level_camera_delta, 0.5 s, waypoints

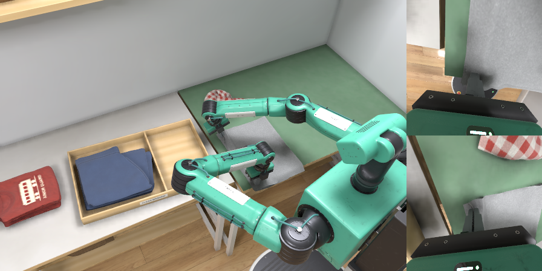R 123 1365 1161, 30 94 15, 84 -34 42, 2. L 270 1372 895, 0 100 0, 90 0 44, 0. Base. Camera 2166, 2 76 64, 100 -3 0

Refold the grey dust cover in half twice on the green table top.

R496499498500500500512 L501502500500500500500 B500500500
